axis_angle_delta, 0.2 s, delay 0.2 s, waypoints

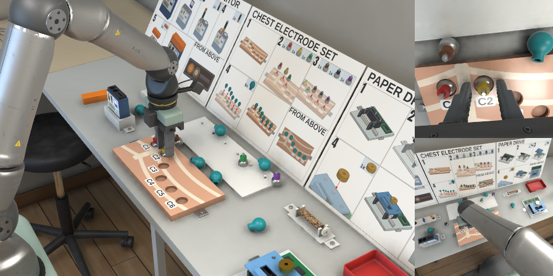R 486 157 874, -1 0 -100, 0 -100 0, 32. Camera -43 -967 1707, 42 73 -55, 86 -51 -2

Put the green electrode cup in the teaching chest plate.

position: 0.7 -0.6 2.1; rotation: -0.19 -0.98 0.00 0.8
